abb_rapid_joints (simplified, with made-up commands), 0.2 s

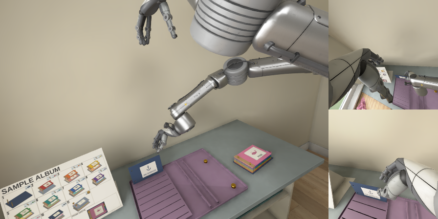R joints 91 17 -106 51 -124 40 -43, 843 49 176, 38 49 -78, 78 -63 -2, 27, tips 15 29 134, 25 72 135, 6 72 136, -11 73 131. L joints 113 43 -58 79 80 -101 59, 691 75 706, 0 0 -100, -100 0 0, 104, tips 9 10 133, 25 -112 135, 6 -113 135, -11 -113 131. Torso joints 808. Base. Camera 379 609 690, 51 -77 -38, -86 -48 -18
T_ROB_R: MoveAbsJ [91.3,16.6,-106.5,50.6,-124.2,40.3,-43.4], v10, fine, tool0;
T_ROB_R: g_MoveTo 26.8;
T_ROB_R: Set_thumb [15.1,29.1,133.8];
T_ROB_R: Set_index [25.0,72.0,135.5];
T_ROB_R: Set_middle [6.5,72.2,135.7];
T_ROB_R: Set_ring [-11.3,72.9,131.0];
T_ROB_L: MoveAbsJ [113.3,43.0,-58.2,79.2,80.2,-101.1,59.1], v10, fine, tool0;
T_ROB_L: g_MoveTo 103.7;
T_ROB_L: Set_thumb [8.8,9.9,133.1];
T_ROB_L: Set_index [24.9,-112.4,134.9];
T_ROB_L: Set_middle [6.5,-112.6,135.3];
T_ROB_L: Set_ring [-11.3,-113.2,131.3];
Set_torso [807.9];
Set_base [0.0,0.0,0.0];

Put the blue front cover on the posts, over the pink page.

T_ROB_R: MoveAbsJ [89.7,15.3,-106.8,48.1,-126.8,37.9,-42.4], v80, fine, tool0;
T_ROB_R: g_MoveTo 27.0;
T_ROB_R: Set_thumb [15.4,28.9,133.8];
T_ROB_R: Set_ring [-11.3,72.2,131.0];
T_ROB_L: MoveAbsJ [113.3,43.1,-58.2,79.3,80.3,-101.2,59.2], v10, fine, tool0;
Set_base [0.1,0.0,0.0];
